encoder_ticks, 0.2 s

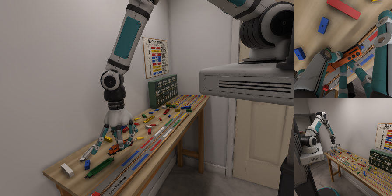R joints -51 47 105 -1 29 -135, 384 400 65, 0 0 -100, -99 -12 0, 13, tips 0 -14 147, 102 -33 138, 8 12 147, -8 12 147, -100 -32 140. Torso joints 822. Base. Camera -109 619 370, 78 -57 -24, -60 -79 -9
1467,2577,3239,2042,2375,508,13,0,-14,147,102,-33,138,8,12,147,-8,12,147,-100,-32,140,822,0,0,2048

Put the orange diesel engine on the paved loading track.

1389,2585,3223,2042,2383,512,0,0,-9,144,102,-33,138,6,8,145,-6,7,145,-104,-33,136,822,0,0,2048
